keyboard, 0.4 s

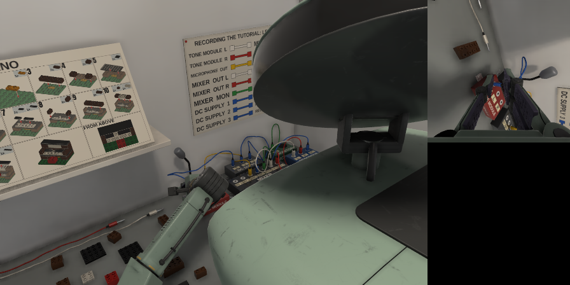R -135 583 844, -38 59 71, -5 -78 62, 20. Base. Camera 706, -3 43 90, 100 8 0

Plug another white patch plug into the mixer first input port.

> a66 f39 s15 i1 q7 l14
